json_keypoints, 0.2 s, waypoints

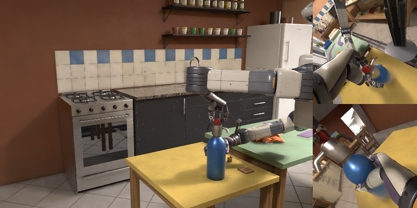R 478 36 139, -33 92 -21, 94 34 0, 86, tips 15 -1 125, 21 103 125, 4 98 126, -13 98 122, -28 95 107. L 477 38 298, -1 1 -100, 70 72 0, 35, tips 15 -21 124, 24 -71 125, 6 -70 125, -10 -40 61, -22 -41 54. Base. Camera -151 1212 641, 64 -74 -20, -76 -65 -1
{"right": {"points": [517.4, -74.5, 164.9, 427.9, 17.9, 139.5, 527.6, 53.8, 139.3], "thumb": [14.6, -0.9, 125.1], "index": [20.6, 102.6, 125.0], "middle": [3.9, 97.7, 125.8], "ring": [-12.9, 98.1, 122.2], "little": [-27.9, 94.7, 107.2]}, "left": {"points": [477.7, 36.3, 417.9, 495.9, 57.6, 298.0, 457.6, 18.1, 297.8], "thumb": [15.0, -20.7, 124.3], "index": [23.7, -71.1, 125.3], "middle": [5.7, -70.4, 125.1], "ring": [-10.0, -40.3, 60.7], "little": [-22.0, -40.9, 53.5]}, "base": [0.0, 0.0, 0.000]}

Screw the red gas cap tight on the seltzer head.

{"right": {"points": [517.8, -74.0, 164.1, 435.2, 20.8, 138.9, 520.7, 51.7, 138.3], "thumb": [15.0, 29.2, 125.1], "index": [20.4, 94.7, 127.0], "middle": [3.5, 84.9, 125.1], "ring": [-12.7, 92.2, 123.3], "little": [-28.3, 96.1, 106.5]}, "left": {"points": [478.1, 37.4, 418.3, 484.6, 64.3, 298.5, 470.6, 12.5, 298.2], "thumb": [15.0, -22.7, 124.3], "index": [23.7, -71.7, 125.2], "middle": [5.7, -70.8, 125.1], "ring": [-10.1, -40.5, 62.0], "little": [-21.0, -38.9, 58.5]}, "base": [-0.2, -0.5, 0.000]}
